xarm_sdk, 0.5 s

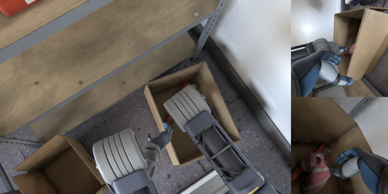R 603 -261 159, 0 0 -100, 42 -91 0, 22, tips 13 22 104, 18 57 105, 3 56 105, -10 57 102. L 569 -47 304, 58 -11 -81, 18 98 0, 60, tips 13 -3 105, 17 -76 105, 4 -76 105, -10 -76 102. Camera 513 48 1413, 18 -11 -98, -54 -84 0
right.set_servo_cartesian([602.9, -261.5, 159.5, -179.9, 0.0, 24.9])
right.set_gripper_position(230)
right.move_thumb(12.9, 22.2, 104.1)
right.move_index(17.9, 56.9, 105.1)
right.move_middle(3.4, 56.4, 105.0)
right.move_ring(-10.5, 57.2, 102.4)
left.set_servo_cartesian([568.9, -46.9, 303.8, 179.9, 35.9, 169.5])
left.set_gripper_position(633)
left.move_thumb(12.6, -3.0, 104.7)
left.move_index(17.4, -75.7, 105.5)
left.move_middle(3.6, -75.6, 105.1)
left.move_ring(-10.2, -76.5, 102.0)

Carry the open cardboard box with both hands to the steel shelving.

right.set_servo_cartesian([602.5, -263.0, 169.2, -179.4, -0.8, 23.9])
right.set_gripper_position(266)
right.move_thumb(12.9, 20.2, 104.0)
right.move_index(18.0, 58.9, 105.1)
right.move_middle(3.4, 58.3, 105.0)
right.move_ring(-10.5, 59.2, 102.4)
left.set_servo_cartesian([569.0, -47.7, 304.1, 179.9, 35.9, 169.5])
left.set_gripper_position(637)
left.move_thumb(12.8, -2.7, 104.7)
left.move_index(17.5, -76.2, 105.4)
left.move_middle(3.6, -75.4, 105.2)
left.move_ring(-10.3, -76.9, 102.0)
